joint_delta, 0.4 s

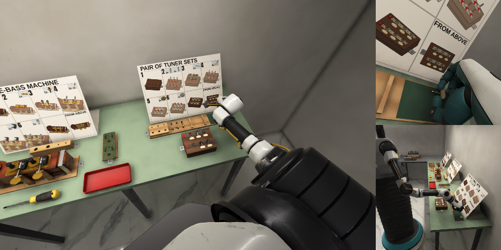R joints 4 37 72 9 -43 43, 451 -575 51, 10 -6 -99, 77 -63 12, 4, tips 18 33 106, 18 61 108, 6 43 74, -10 40 66, -22 39 59. Torso joints 451. Base. Head -38 52. Camera 50 -53 747, 49 -38 -78, -62 -79 0

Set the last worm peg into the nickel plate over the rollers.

R599508314760623095501t500499500i500500499m500500500r500500499l501500499 B500500500
